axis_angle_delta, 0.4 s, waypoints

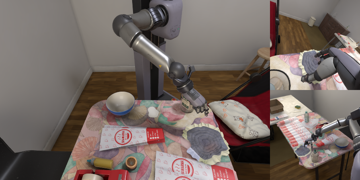R 533 -329 109, 2 28 -96, 99 -12 -1, 45, tips 13 0 105, 12 79 106, 5 37 62, -8 34 55. Camera 735 -798 621, -62 44 -65, 63 77 -8

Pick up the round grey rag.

position: 8.6 -3.6 -5.9; rotation: -1.00 0.03 0.05 16.4; gripper: 5.7; thumb: 0.0 -0.8 -0.1; index: 0.0 0.9 -0.2; middle: 0.0 -0.1 0.0; ring: 0.0 0.0 -0.1
